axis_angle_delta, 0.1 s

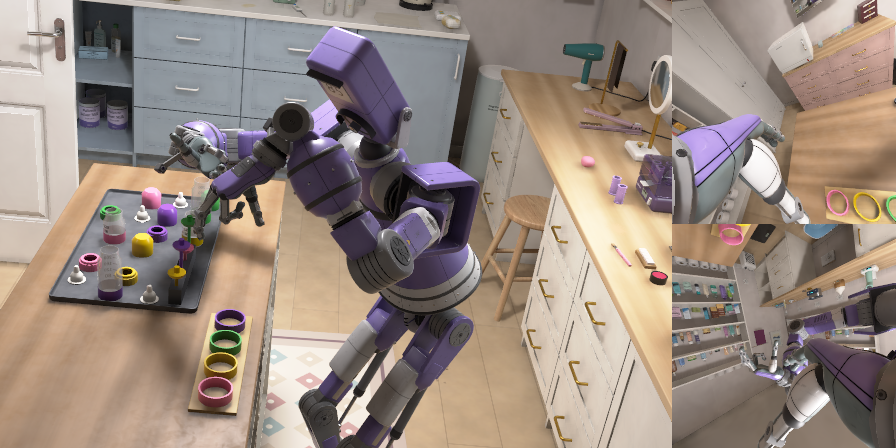R 486 -41 427, 52 62 59, -51 78 -36, 96, tips 15 -12 123, 24 105 124, 6 106 125, -10 40 66. L 518 202 393, 0 0 -100, -100 0 0, 96, tips 15 12 123, 24 -105 124, 6 -106 125, -10 -41 66. Base. Camera 1128 1507 1155, -48 -75 -46, -86 49 10

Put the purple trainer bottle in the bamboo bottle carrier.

right position: 8.4 -4.5 -1.9; rotation: 0.45 0.87 -0.21 40.1; thumb: 0.0 0.0 0.0; index: 0.0 0.0 0.0; middle: -0.1 0.0 0.0; ring: 0.0 -0.1 0.1
left position: 0.0 0.0 0.0; thumb: 0.0 0.0 0.0; index: 0.0 0.0 0.0; middle: 0.0 0.0 0.0; ring: 0.0 0.0 0.0
base: 0.0 0.0 0.0
